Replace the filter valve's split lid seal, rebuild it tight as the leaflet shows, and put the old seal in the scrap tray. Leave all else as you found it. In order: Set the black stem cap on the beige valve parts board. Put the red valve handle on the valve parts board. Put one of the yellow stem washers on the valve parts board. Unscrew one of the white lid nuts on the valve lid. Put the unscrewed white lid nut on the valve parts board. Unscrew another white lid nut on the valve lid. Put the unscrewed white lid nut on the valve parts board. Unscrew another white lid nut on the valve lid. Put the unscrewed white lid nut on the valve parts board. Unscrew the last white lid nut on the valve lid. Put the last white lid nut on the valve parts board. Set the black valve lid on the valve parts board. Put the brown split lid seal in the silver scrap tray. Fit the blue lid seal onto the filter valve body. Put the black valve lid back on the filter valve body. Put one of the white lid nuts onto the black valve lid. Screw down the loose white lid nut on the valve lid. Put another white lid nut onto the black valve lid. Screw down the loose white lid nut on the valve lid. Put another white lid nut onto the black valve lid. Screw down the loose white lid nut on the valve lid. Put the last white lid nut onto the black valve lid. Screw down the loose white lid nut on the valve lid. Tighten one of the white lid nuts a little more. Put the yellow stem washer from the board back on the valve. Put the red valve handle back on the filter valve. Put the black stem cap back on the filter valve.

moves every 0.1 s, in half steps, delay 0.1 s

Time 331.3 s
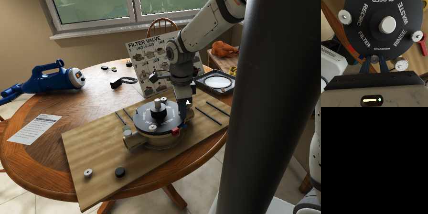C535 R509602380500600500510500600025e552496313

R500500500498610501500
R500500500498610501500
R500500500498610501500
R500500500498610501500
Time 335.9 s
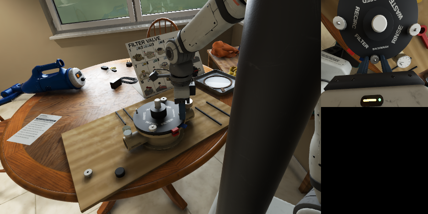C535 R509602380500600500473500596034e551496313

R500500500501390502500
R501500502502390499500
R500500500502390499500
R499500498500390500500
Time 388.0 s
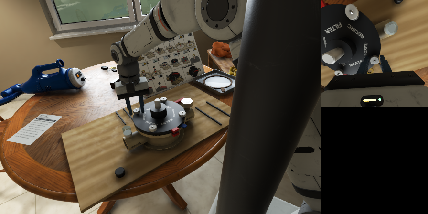C535 R466603389500600500413500450033e527510328

hold
hold
R500500500500500500480
hold
hold
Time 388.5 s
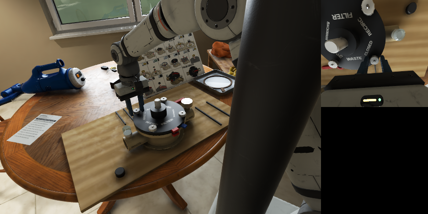C535 R466603389500600500415500447033e527510328

hold
hold
hold
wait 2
R500500500500542500500
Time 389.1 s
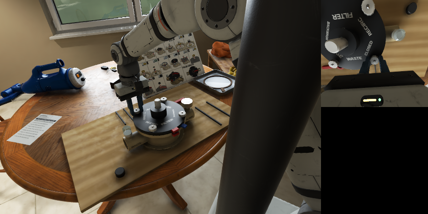C535 R467603389500600500415500447025e527510328

R500500500500584500500
R500500500500598500500
R500500500498598501500
R500500500498598501500
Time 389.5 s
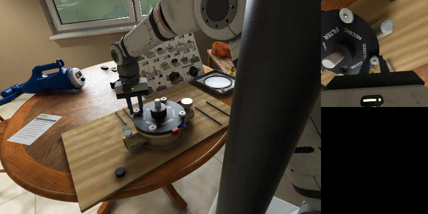C535 R466603389500600501400500503025e527510327

R500500500498598501500
R502500499498598501500
R502500499497598499500
R502500499497600499500
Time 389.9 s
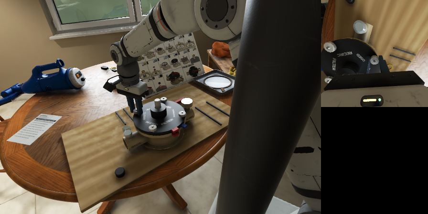C535 R466603389500600501428499570025e527510327

R502500499497600499500
R502500499497598499500
R502500499497598499500
R502500499497598499500
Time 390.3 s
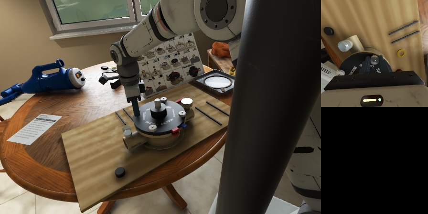C535 R466603389500600501504499600025e527510327

R502500499497598499500
R502500499497600499500
R502500499498600501500
R501500497498598501500
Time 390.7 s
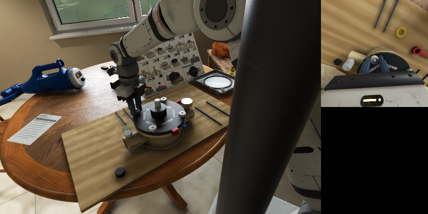C535 R466603389501600501571499571025e527510328

R501500497496596502500
R501500497496584502500
R501500497498570501500
R501500497498562501500
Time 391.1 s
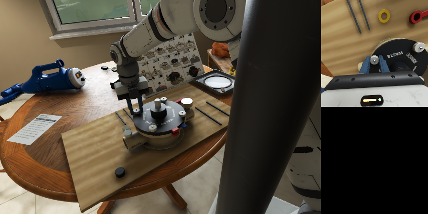C535 R466603389501600500599499516025e527511328

R501500497498560501500
R501500497498560501500
R501500497498562501500
R500500500500562500500
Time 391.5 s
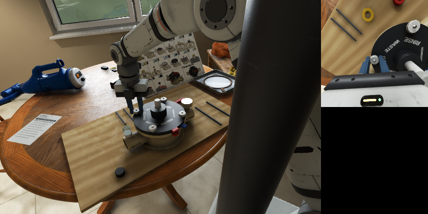C535 R466603389500600499596500472026e527510328

R501500502500560500500
R502500499500560500500
R502500499500560500500
R502500499499562498500
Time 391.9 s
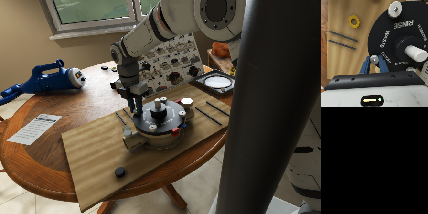C535 R466603389500600500578500438024e527510328

R502500499499562498500
R502500499500562500500
R502500499500558500500
R502500499500538500500
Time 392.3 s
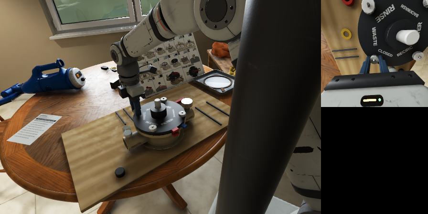C535 R466603389500600500540500408024e527510328

hold
hold
R502500499500504500515
R502500499500504500513
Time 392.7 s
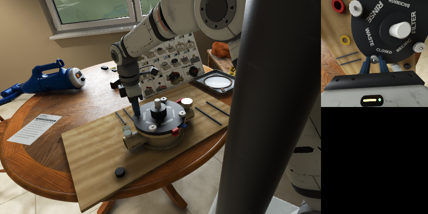C535 R466603389500600500535500406024e527510328

hold
hold
hold
hold
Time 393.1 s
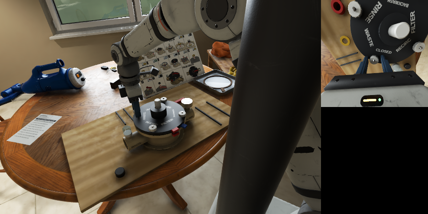C535 R466603389500600500533500406037e527510328

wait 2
R500486500500486500500
R500474500500472500507
R503470496500466500500
R503472494500464500500
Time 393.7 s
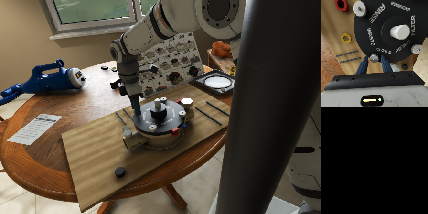C535 R467599388500600500549500413044e528509327

R508474489500464500500
R511478483500466500500
R514484479500466500500
R515486476500466500500
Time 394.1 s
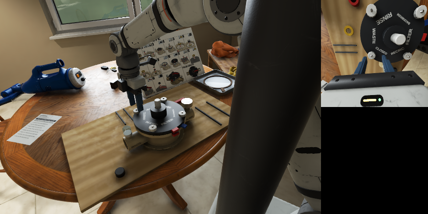C535 R469594385499600500570500429044e531506323

R516490475499466498500
R516492475499466498500
R515494476500466500500
R516494475500464500500
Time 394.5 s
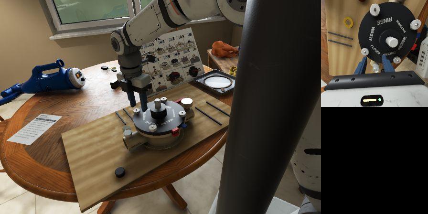C535 R472592380500600500585500447044e535503319

R516494475500464500500
R516496475500466500500
R515498474500466500500
R515500474500466500500
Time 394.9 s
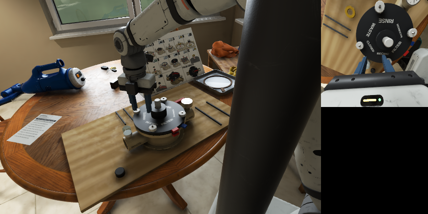C535 R476591375500600500596500471044e538500315

R516500475500466500500
R516500475500466500500
R516502475500466500500
R516504475500466500500
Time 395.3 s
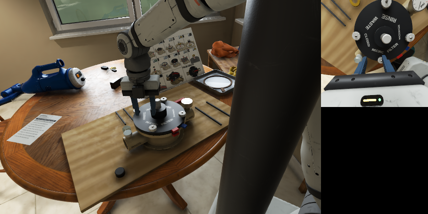C535 R479592369500600500600500500044e542498310

R516508475500466500500
R515510476500466500500
R512514480499466498500
R510518485499470498500
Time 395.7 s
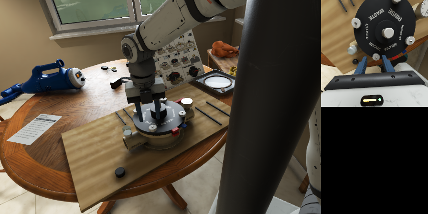C535 R483594364500600500597500526044e544496308

R507512492500482500500
hold
R500500500500498500500
R500500500
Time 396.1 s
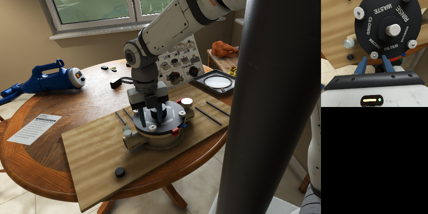C535 R483596363500600500594500534044e545496307

hold
R500500500
R500510500
R498518501500502500500
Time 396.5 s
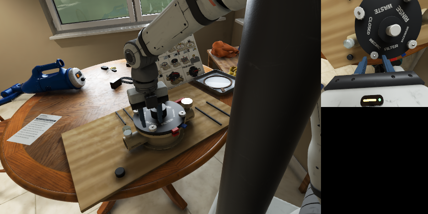C535 R483597363500600500594500535044e544496307

R500522500
R500522500
R500518500
R500514500
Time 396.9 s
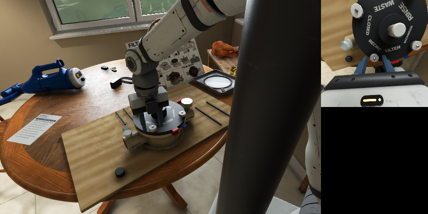C535 R483602363500600500594500534044e543497309

R500508500
hold
hold
R500500500500500500470
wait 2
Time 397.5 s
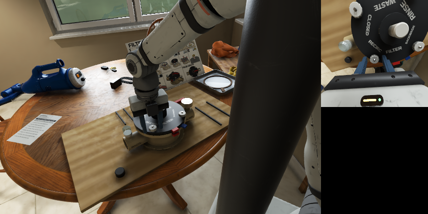C535 R483602363500600500594500534044e542497309

hold
hold
hold
hold
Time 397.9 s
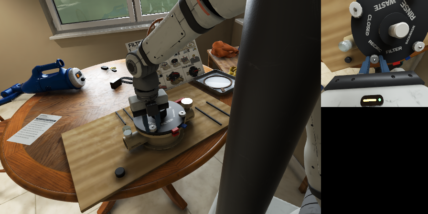C535 R483602363500600500594500534025e542497309

hold
R500498500500522500500
R500498500500544500500
R500500500500554500500
R500500500500554500500
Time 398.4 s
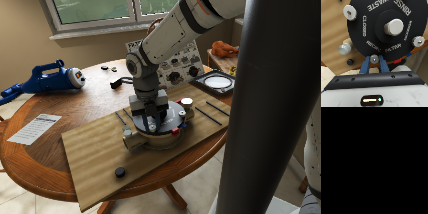C535 R483602363500600500599500513025e542497309

R500500500500554500500
R500500500500554500500
R500500500500554500500
R500500500500552500500
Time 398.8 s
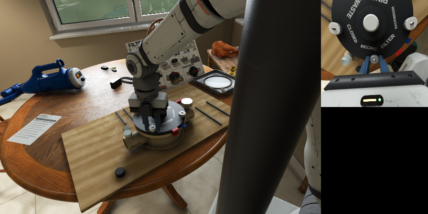C535 R483602363500600500595500467025e542497309

R500500500498552501500
R500500500498554501500
R500500500500556500500
R500500500500556500500
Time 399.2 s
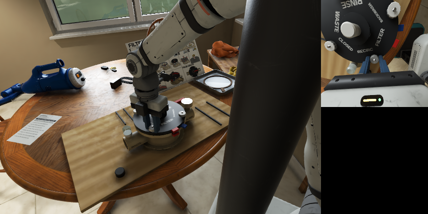C535 R483602363500600500578500437025e542497309

R502500499500554500500
R502500499500554500500
R502500499500556500500
R502500499500556500500
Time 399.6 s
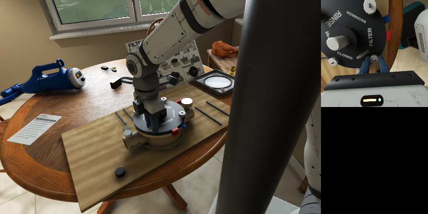C535 R483602363500600500547500412026e543497309

R502500499497556499500
R502500499497552499500
R500500500500532500500
hold
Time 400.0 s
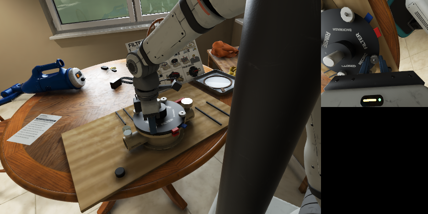C535 R483602363500600500511500401024e542497309

R500500500500504500500
hold
R500500500500502500515
R500500500500502500513
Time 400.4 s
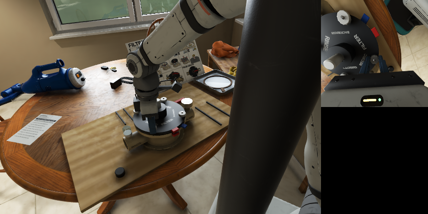C535 R483602363500600500509500400025e543497309

hold
hold
hold
hold
R500476500500498500500
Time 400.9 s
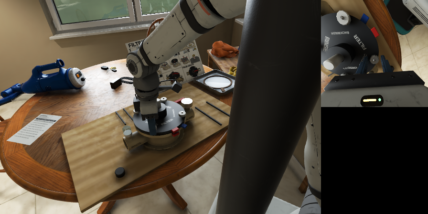C535 R483602363500600500509500400037e542497309

R499450503500494500527
R497428515500490500500
R489422535500486500500
R483434561500486500500
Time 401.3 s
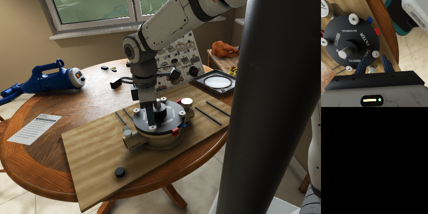C535 R482588367499600500516500401052e545496308

R478454582500486500500
R475476593500486500500
R475490597500486500500
R475506597500486500500
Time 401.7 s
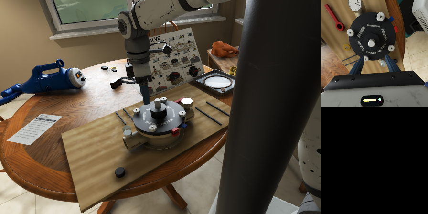C535 R476582388500600499527500404064e538502319

R474520596502486499500
R475532593502486499500
R477544587500486500500
R479558579501486502500
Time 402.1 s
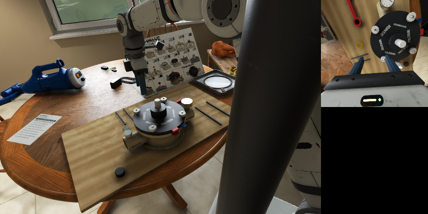C535 R471589408500600499537499407064e529514336

R482570571503486501500
R484578559503486501500
R487588548501486502500
R492594532500486500500
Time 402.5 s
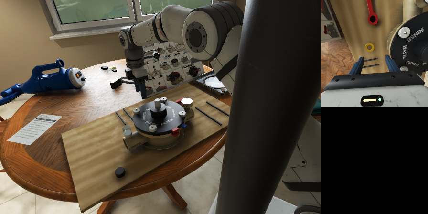C535 R468605419500600499546499411064e523528347

R493592522502486499500
R495576512503488501500
R500556504501492502500
R500528500
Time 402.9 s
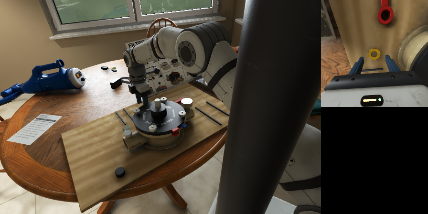C535 R467622423500600500554500416064e520535352

R500508500
hold
hold
R502512499
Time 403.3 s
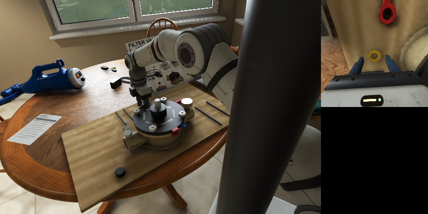C535 R467623423500600500554500416064e520536352

R502522499
R502524499
R502518499
R500510500
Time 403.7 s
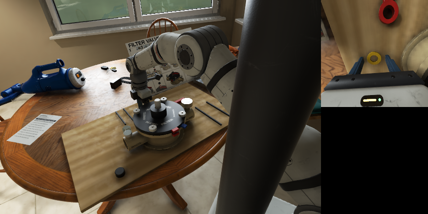C535 R467627422500600500554500416064e520537353

hold
hold
R500500500500500500467
hold
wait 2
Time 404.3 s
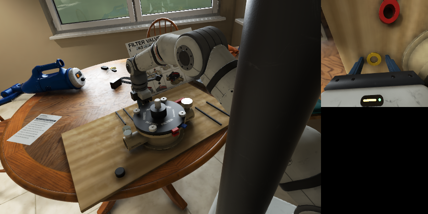C535 R467628422500600500554500416056e519537353

hold
hold
hold
hold
R500480500
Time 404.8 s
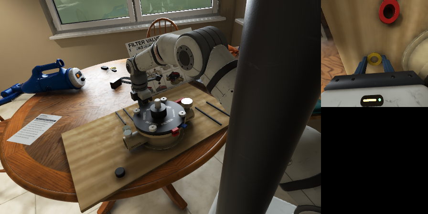C535 R467628422500600500554500416042e519537353

R499458498
R502432495
R504416491
R509408484
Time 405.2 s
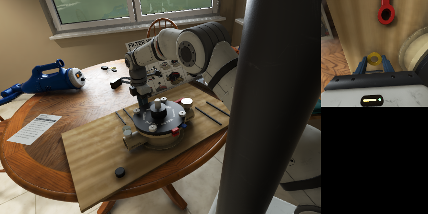C535 R467617422500600500554500416042e522532350

R514408475
R519414463
R525418453
R529426444
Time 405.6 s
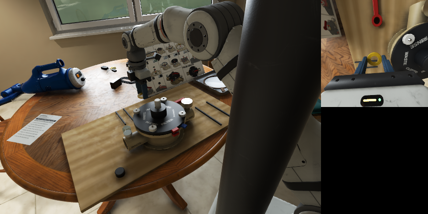C535 R472595414500600500554500416042e527520341

R534436436
R539448429
R541460424
R543474420
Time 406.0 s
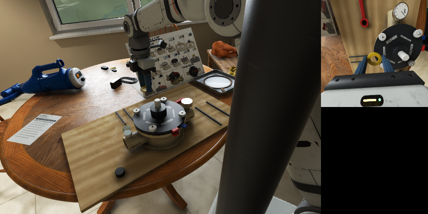C535 R480584399499600500554501416042e536506327

R542488421
R533502439
R521514459
R512512480
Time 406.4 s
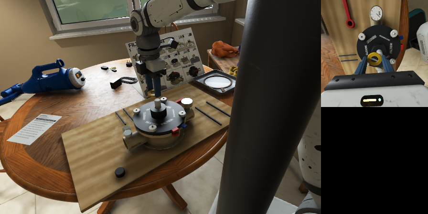C535 R487584385500600500554500416042e544499317

hold
R500500500
hold
hold
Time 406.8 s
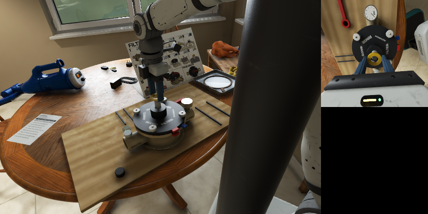C535 R488585384500600500554500416042e544499316

hold
R500510500
R502520499502498499500
R502522499
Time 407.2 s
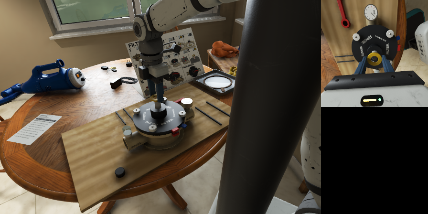C535 R488587384500600500554500416042e544499316

R502516499500500500500
R500510500
hold
hold
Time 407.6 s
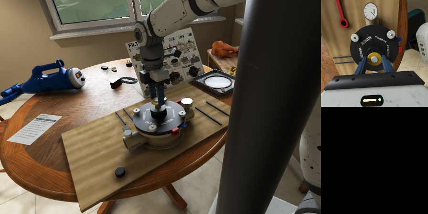C535 R488589384500600500554500416042e543499317

R500514500
R500528500
R500530500
R499520498
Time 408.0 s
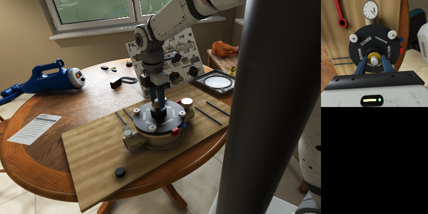C535 R488594384500600500554500416042e542500318

R500510500
hold
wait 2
R500500500500500500515
R500500500500500500512
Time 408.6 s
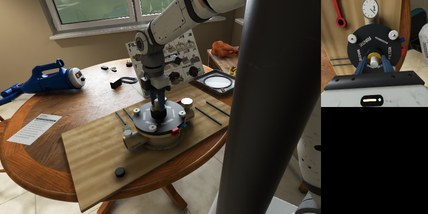C535 R488595384500600500554500416042e542500318

hold
hold
hold
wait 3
R500476500
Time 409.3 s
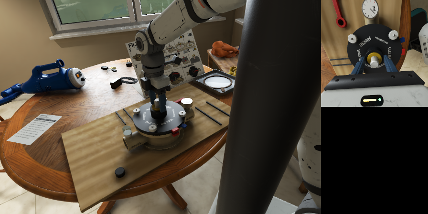C535 R488595384500600500554500416054e542500318

R501450502500500500505
R504434520
R508438544
R511468571
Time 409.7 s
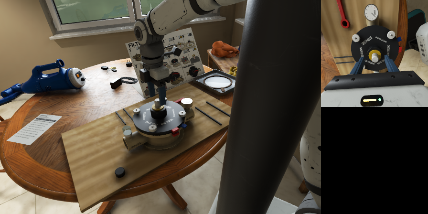C535 R489584387500600500554500416059e544500318

R516502589
R517530595
R515544592
R514554585
